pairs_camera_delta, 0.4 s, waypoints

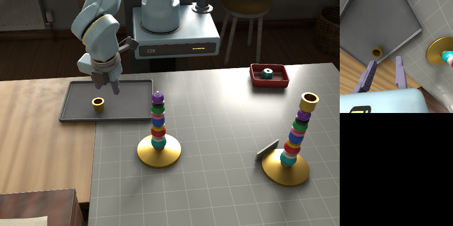R -143 -62 884, 8 63 77, 90 28 -32, 44. Camera 656, 0 -74 -67

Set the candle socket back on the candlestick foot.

position x=-31 y=+3 z=+50 rotation rx=-9.1 ry=-29.7 rz=-25.2
